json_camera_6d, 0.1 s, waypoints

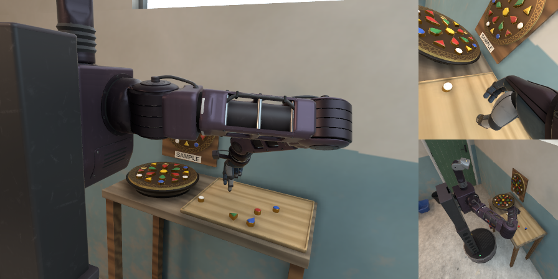R 63 148 843, -8 96 25, -9 -26 96, 32, tips 12 17 104, 20 61 105, 5 61 105, -9 34 55, -18 33 49. Base. Camera 422, 7 -97 -25
{"arm": {"position": [0.063, 0.148, 0.843], "rotation": [-0.993, -0.051, -0.108, -0.091, -0.258, 0.962], "gripper": 0.032, "thumb": [0.012, 0.017, 0.104], "index": [0.020, 0.061, 0.105], "middle": [0.005, 0.061, 0.105], "ring": [-0.009, 0.034, 0.055], "little": [-0.018, 0.033, 0.049]}, "base": [0.000, 0.000, 0.000]}

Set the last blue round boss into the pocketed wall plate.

{"arm": {"position": [0.100, 0.156, 0.838], "rotation": [-0.994, -0.043, -0.101, -0.087, -0.254, 0.963], "gripper": 0.031, "thumb": [0.012, 0.016, 0.104], "index": [0.020, 0.062, 0.105], "middle": [0.005, 0.061, 0.105], "ring": [-0.009, 0.034, 0.055], "little": [-0.018, 0.033, 0.050]}, "base": [0.000, 0.000, 0.000]}
